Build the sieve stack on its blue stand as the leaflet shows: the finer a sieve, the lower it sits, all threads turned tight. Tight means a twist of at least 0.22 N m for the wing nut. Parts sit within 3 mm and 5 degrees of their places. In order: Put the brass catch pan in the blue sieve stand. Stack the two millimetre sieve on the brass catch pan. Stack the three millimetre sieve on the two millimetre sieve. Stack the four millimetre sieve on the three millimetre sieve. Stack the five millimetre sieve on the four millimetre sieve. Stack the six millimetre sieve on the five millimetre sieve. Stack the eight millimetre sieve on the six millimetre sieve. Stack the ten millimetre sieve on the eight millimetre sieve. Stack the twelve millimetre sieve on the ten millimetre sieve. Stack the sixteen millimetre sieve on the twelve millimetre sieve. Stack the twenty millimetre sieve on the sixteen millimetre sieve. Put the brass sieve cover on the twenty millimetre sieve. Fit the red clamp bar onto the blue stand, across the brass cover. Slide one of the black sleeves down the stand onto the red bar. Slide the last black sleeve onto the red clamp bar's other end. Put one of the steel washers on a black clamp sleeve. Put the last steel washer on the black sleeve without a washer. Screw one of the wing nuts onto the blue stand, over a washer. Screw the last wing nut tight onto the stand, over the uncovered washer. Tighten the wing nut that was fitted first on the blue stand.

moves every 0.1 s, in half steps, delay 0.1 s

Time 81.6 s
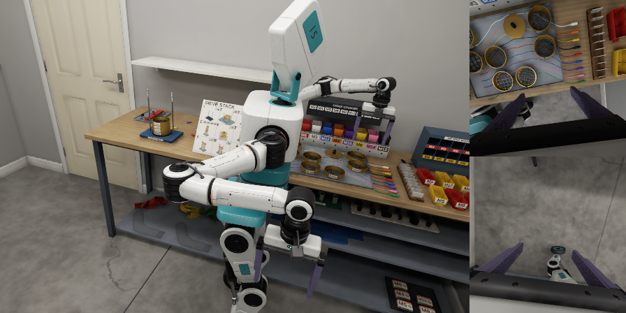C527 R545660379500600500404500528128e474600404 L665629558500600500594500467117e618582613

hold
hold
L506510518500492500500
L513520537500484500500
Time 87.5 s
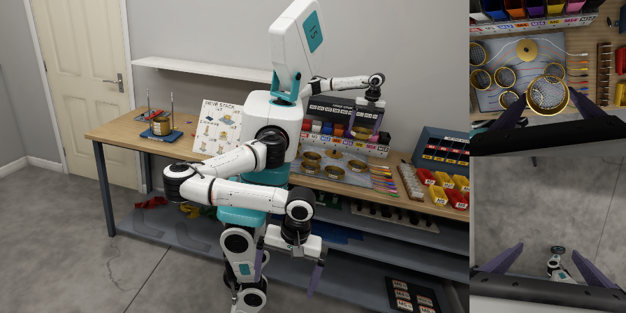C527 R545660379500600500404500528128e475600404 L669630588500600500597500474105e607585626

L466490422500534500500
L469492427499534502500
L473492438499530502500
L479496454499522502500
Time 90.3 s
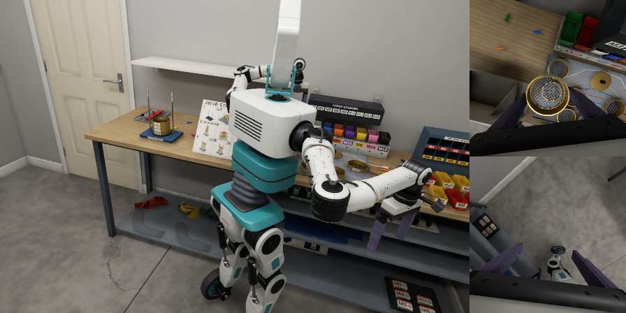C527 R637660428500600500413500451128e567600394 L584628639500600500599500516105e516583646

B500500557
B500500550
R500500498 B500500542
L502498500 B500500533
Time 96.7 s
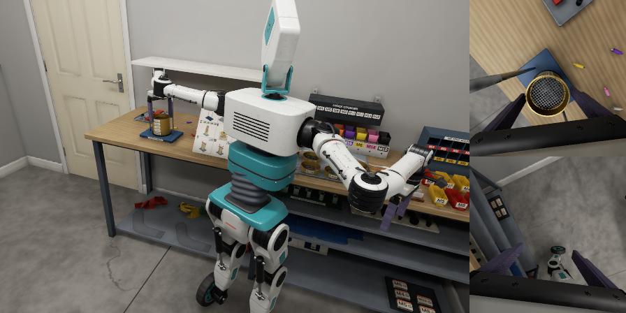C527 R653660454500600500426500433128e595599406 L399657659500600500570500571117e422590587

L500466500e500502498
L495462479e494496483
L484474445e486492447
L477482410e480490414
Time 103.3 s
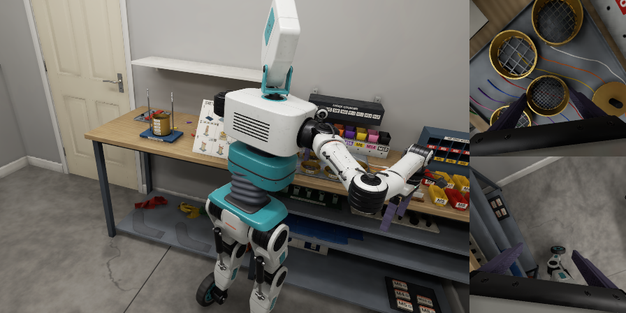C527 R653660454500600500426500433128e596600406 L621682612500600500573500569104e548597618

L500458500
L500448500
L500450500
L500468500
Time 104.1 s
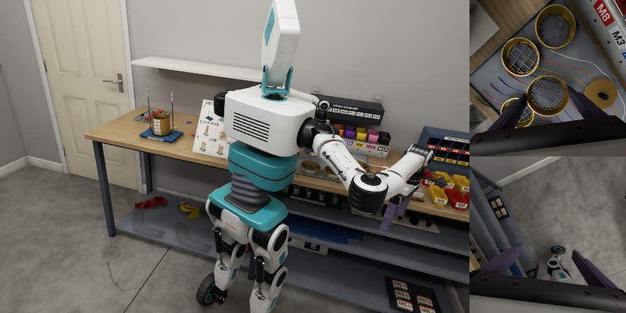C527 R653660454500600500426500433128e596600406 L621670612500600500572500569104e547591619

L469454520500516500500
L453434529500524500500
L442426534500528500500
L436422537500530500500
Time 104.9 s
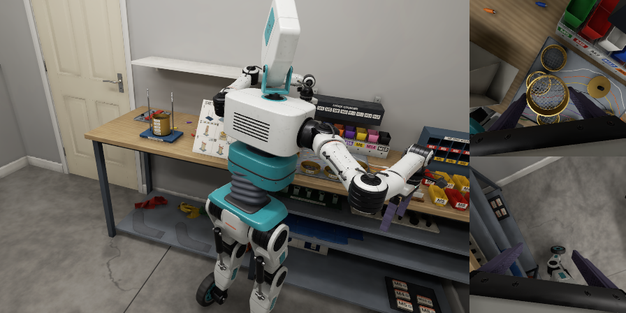C527 R653660454500600500426500433128e596600406 L599643625501600500593499536104e525578631

L419438541500536502500
L417444540500536502500
L415450540500536502500
L413456542500528502500e418490506
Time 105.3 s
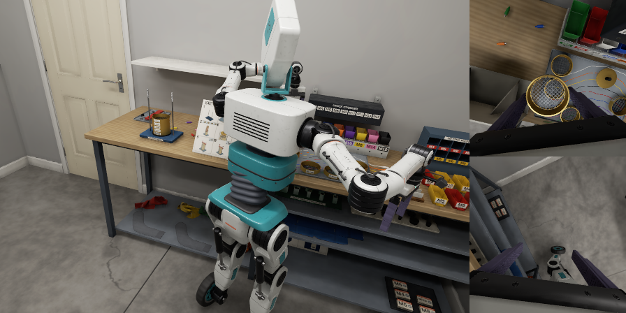C527 R653660454500600500426500433128e596600406 L581630634501600500600499509104e508574635

L409462541500520502500e419492502
L405466542e419498498
L405472542
L403480540500500500500
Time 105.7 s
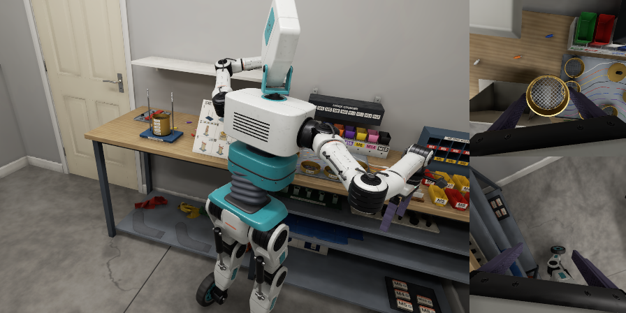C527 R653660454500600500426500433128e596600406 L561622643500600500600500497104e490573635

L401486540
L399494540
L397500539
L397504537
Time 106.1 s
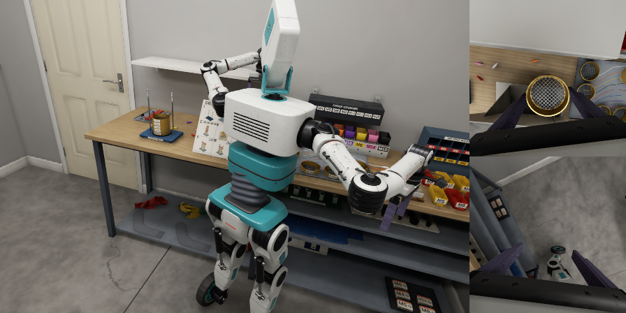C527 R653660454500600500426500433128e596600406 L536620653501600500600499497104e468579632

L400510536e429522473
L400518536
L400522536
L400526534
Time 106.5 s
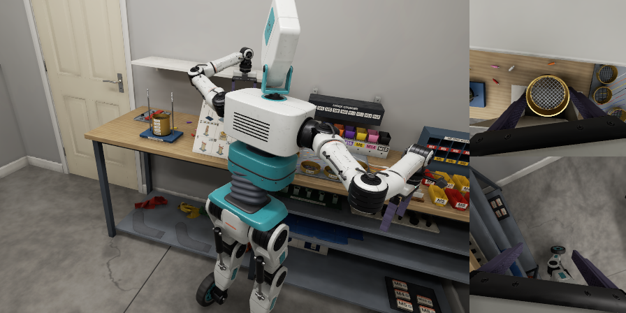C527 R653660454500600500426500433128e596600406 L516623660501600500600499497104e457583628

L400526532
L399528529
L399528527
L399528525
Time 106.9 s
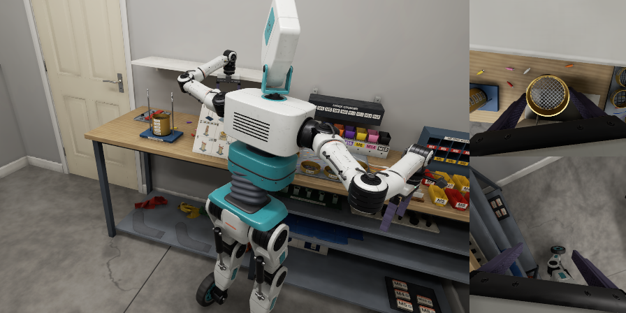C527 R653660454500600500426500433128e596600406 L494629667501600500600499497104e445591621

L398526521
L396524517
L395524513
L394524505500496502500
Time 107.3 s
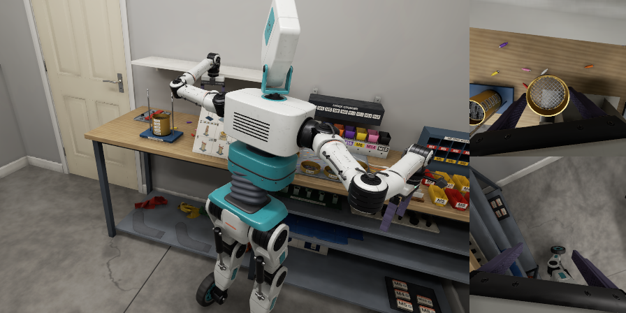C527 R653660454500600500426500433128e596600406 L469636671501600500600499497104e435597611

L396524495502490502500e473528462
L400520477502482502500e469530453
L407514456500474500500e462514440
L427504431500470500500e457500423
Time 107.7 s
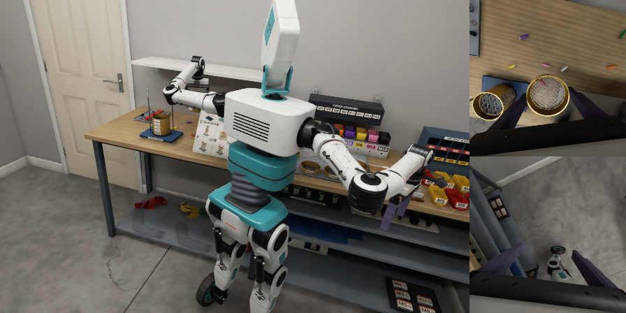C527 R653660454500600500426500433128e596600406 L449640668501600500600499507104e430602604

L450494412500468502500e457494409
L462490399500466502500e462484403
L464490400498466500500e469476398
L453494408498468498500e475464395
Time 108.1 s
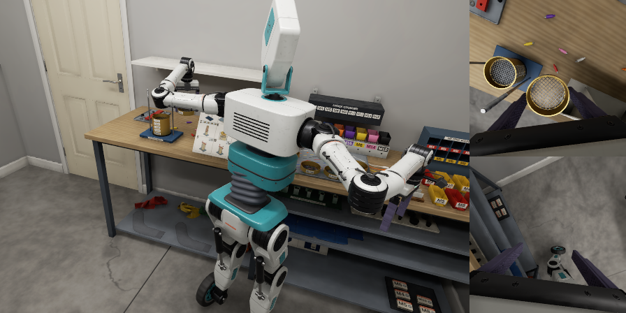C527 R653660454500600500426500433128e596600406 L437639646499600501594500534104e419600578

L437500420498472498500e487450397
L420506440498478498500e497442415
L407510460498482500500e501464437
L396514478500486502500
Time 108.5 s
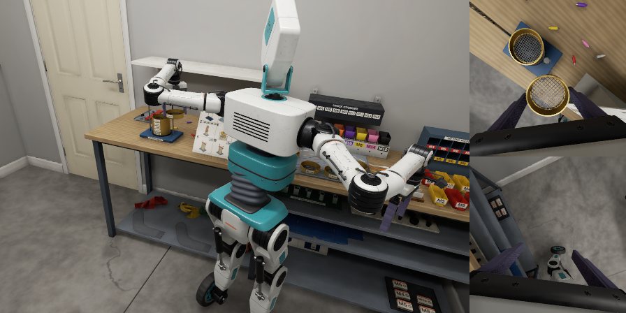C527 R653660454500600500426500433128e596600406 L423640633501600500587499549104e418591562

L394520494500488502500
L397522511500486502500
L409520525500486502500
L444514520500492502500
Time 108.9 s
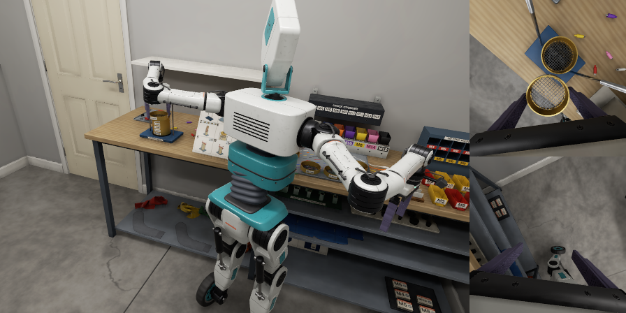C527 R653660454500600500426500433128e596600406 L400644633501600500581499558104e418590560

L480506509
hold
hold
hold
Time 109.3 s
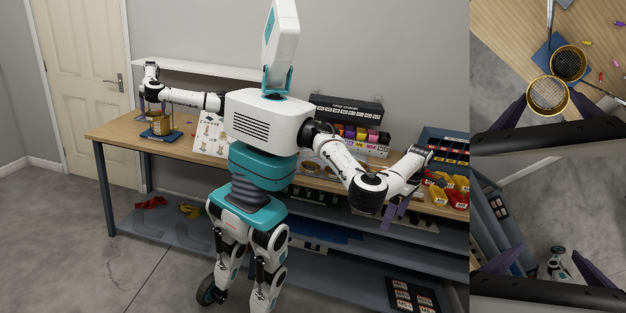C527 R653660454500600500426500433128e596600406 L395645635500600500580500560104e418589564

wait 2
L502498502
hold
L502500500
hold
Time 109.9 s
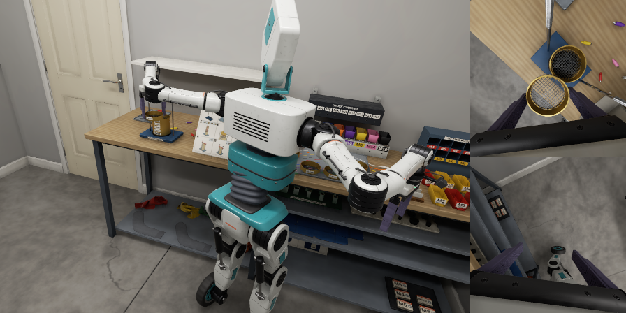C527 R653660454500600500426500433128e596600406 L396645635500600500580500560104e418589565

hold
L498502538e502508539
L499506577
L509506590
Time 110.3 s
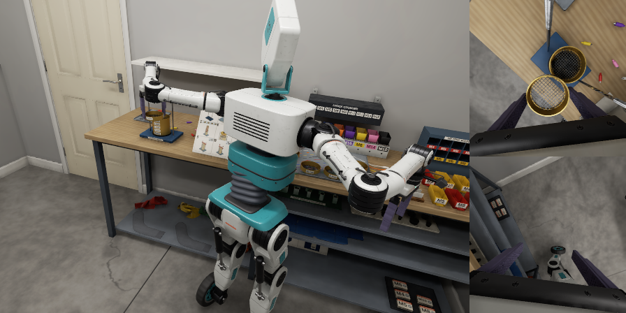C527 R653660453500600500426500433128e596600406 L395645638500600500580500560104e418590567

L517504579
L517502561
L514504544
L508514527
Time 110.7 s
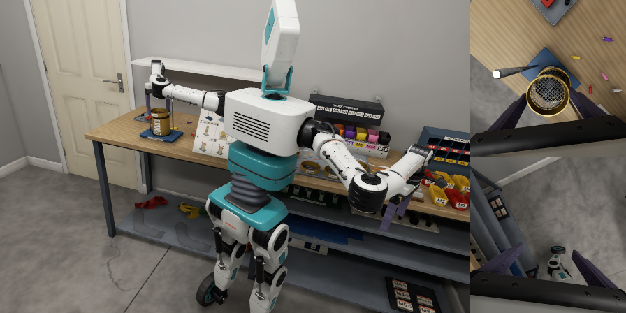C527 R653660454500600500426500433128e596600406 L398646655500600499580500560104e421590585

L504524515
L501524506
L500520500
L500512500
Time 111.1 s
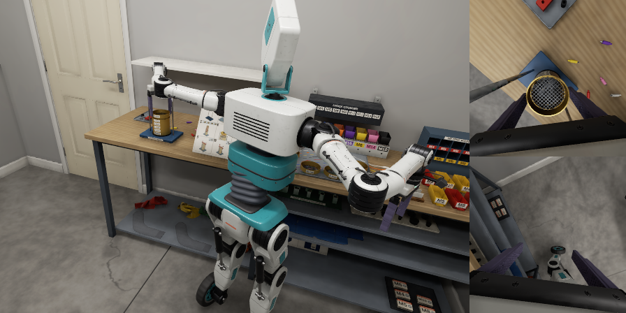C527 R653660454500600500426500433128e596600406 L399651659500600500580500560104e422591588

hold
hold
L500504500500500500513
hold
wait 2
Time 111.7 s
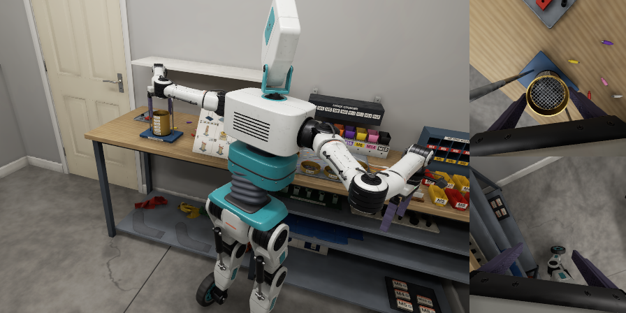C527 R653660454500600500426500433128e596600406 L399652659500600500580500560112e422591588

L502496500
L502476498e500502500
L499462494
L489468466
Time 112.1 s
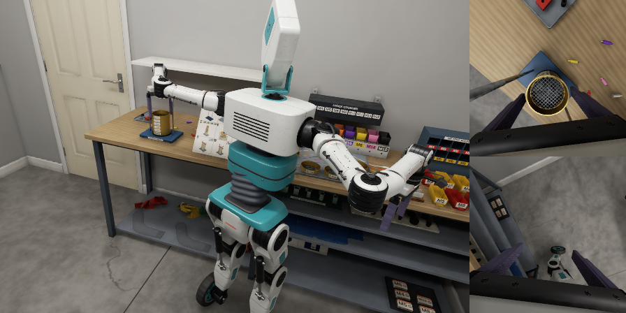C527 R653660454500600500426500433128e596600406 L400649659500600500580500560117e422591587

L480480432
L477488410
L486492405e483506409
L525492417500498498500
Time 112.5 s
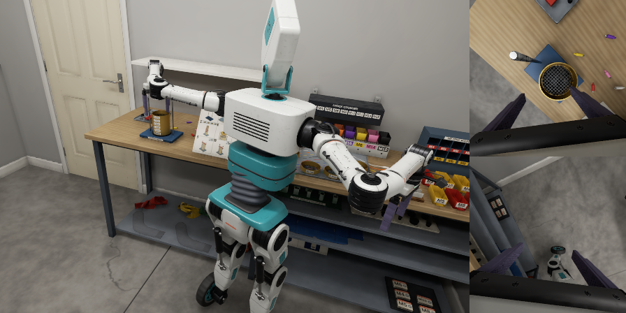C527 R653660454500600500426500433128e596600406 L396645646499600500580500560117e419589575

L564492437498496498500
L592490467498494500500
L606488496498494500500
L611486514498494498500
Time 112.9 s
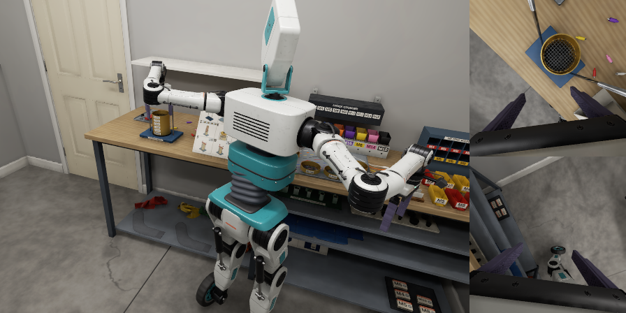C527 R653660454500600500426500433128e596600406 L407643633499600501579500562117e418590559

L607486528498490498500e502478529
L601486539498478498500e505470549
L594484546500468498500e507480564
L592484548500464498500e510476566
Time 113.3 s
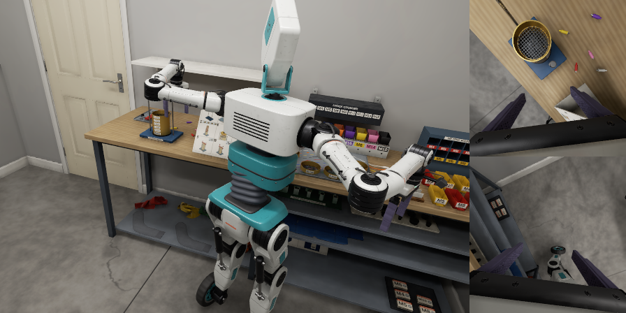C527 R653660454500600500426500433128e596600406 L432640639499600500570501572117e419585568

L593484544500466498500e515470565
L601486525500470498500
L608488506500476498500
L610490494
